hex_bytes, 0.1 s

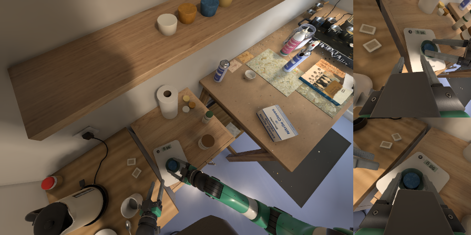R -22 691 -11, -67 67 32, 42 0 91, 58. L -95 670 -95, 9 68 73, 90 -37 23, 45. Base. Camera 755, 0 93 36, 100 0 0

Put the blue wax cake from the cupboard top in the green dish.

8008008008008008003538008008008008008006F6800800800
